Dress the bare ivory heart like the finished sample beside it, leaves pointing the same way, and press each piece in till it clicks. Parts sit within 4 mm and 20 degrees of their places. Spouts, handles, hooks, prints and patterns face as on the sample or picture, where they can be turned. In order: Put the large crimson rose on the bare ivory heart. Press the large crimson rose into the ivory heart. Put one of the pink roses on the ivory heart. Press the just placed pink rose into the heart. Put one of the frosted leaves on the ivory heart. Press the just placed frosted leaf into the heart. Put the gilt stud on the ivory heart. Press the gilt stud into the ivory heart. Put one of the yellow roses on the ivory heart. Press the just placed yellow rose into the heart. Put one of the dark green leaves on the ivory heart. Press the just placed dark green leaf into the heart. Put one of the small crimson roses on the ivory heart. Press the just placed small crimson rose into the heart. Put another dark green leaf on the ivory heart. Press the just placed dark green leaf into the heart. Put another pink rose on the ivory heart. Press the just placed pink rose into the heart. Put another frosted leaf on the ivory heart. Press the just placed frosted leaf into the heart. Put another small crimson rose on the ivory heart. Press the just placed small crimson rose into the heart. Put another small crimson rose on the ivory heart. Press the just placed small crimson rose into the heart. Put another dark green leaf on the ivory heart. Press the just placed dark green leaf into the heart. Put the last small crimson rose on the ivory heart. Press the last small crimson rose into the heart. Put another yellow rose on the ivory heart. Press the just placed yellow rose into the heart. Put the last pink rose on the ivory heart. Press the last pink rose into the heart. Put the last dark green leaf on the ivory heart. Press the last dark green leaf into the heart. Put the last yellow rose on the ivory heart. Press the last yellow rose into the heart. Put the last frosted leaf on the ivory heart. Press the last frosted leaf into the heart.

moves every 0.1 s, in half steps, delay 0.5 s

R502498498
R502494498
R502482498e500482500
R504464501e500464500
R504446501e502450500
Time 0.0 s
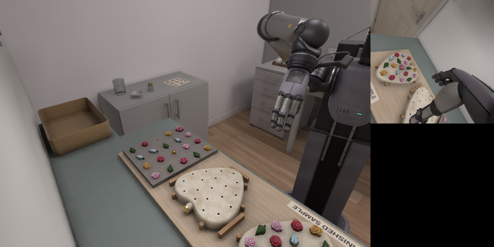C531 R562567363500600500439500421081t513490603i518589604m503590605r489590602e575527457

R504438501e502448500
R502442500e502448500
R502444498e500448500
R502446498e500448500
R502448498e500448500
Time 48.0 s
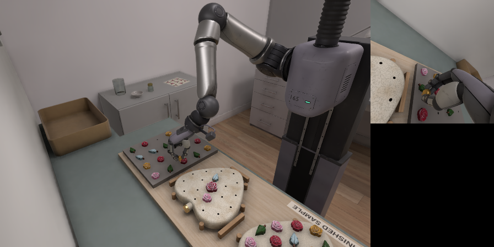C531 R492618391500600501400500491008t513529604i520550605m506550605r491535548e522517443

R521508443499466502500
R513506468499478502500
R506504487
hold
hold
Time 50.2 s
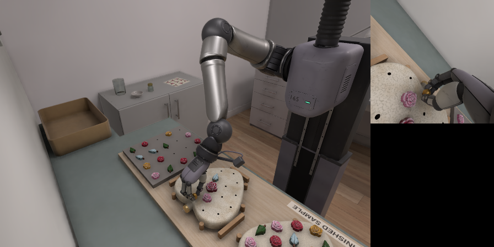C531 R502625358500600500416500445008t513529604i520550605m506549605r491536547e524526423

R501472498t500508499i500495499m499495499r500498507
R501482498t501513497i499492498m499493498r500499504
R498494499t500504500i500495500m500495500r500500503
R500500500t500501501i500497501m500496501
R500504500t499499502i501498501m500497501
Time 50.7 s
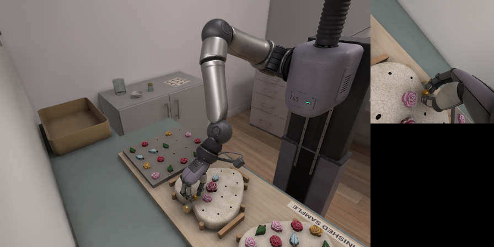C531 R502625358500600500416500445015t513526604i520554606m506553605r491536547e523526422

R503508499t500502501i500495500m500496500
R503514499t500501500i500498500m500499500
R503520499t501507497i499495498m500496498r500500499
R503524499t501513495i498493497m500494497r500500497
R503526499t501515494i498493497m499493497
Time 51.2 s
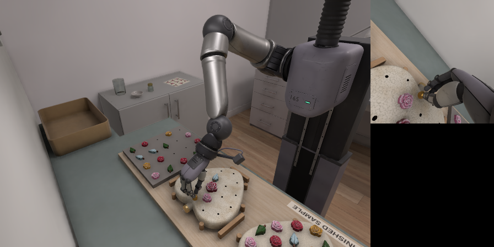C531 R502622358500600500416500445000t513534604i520547606m505545605r491534555e524524423

R503526499t501509497i499497499m500496499
Rr500500498
Rr500500498
hold
hold
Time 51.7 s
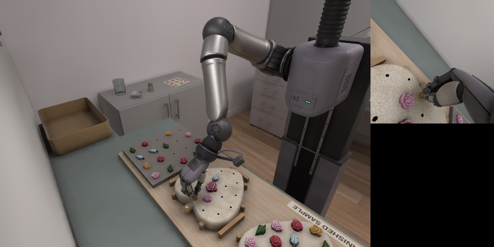C531 R502624358499600499416499445000t513534604i519542605m506542604r491534554e524526423

R504504500t500506498i500499500m500499500
R502484501t500497499i501508501m500508501r500500502
R493476507501504498500t500486500i501515501m500516501r500500504
R481472519500510500500t500482501i501517501m500516501r500500504e497484524
R463482541500516500500i500515500m499514501
R446490558500518500500t500492500
